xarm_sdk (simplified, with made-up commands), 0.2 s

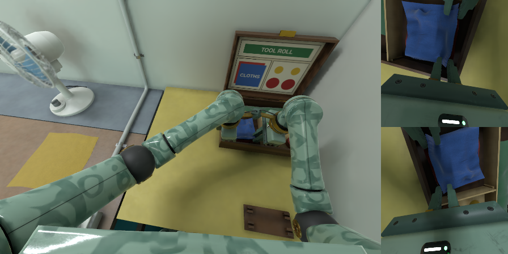R 477 -240 824, 21 18 -96, 98 -10 19, 15. L 483 -136 820, 16 -22 -96, -98 9 -18, 15. Base. Head 3 54. Camera 153 4 1328, 58 3 -81, 5 -100 0
right.set_servo_cartesian([476.9, -240.0, 824.3, 168.6, -11.5, 86.7])
right.set_gripper_position(114)
left.set_servo_cartesian([483.2, -135.8, 820.0, -169.1, -11.5, -97.7])
left.set_gripper_position(113)
base.move(0.0, 0.0, 0.0)
head.move(2.9, 54.4)

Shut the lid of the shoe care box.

right.set_servo_cartesian([476.6, -240.3, 824.7, 168.7, -11.7, 86.6])
left.set_servo_cartesian([483.1, -135.9, 819.9, -169.1, -11.5, -97.7])
head.move(3.1, 54.4)
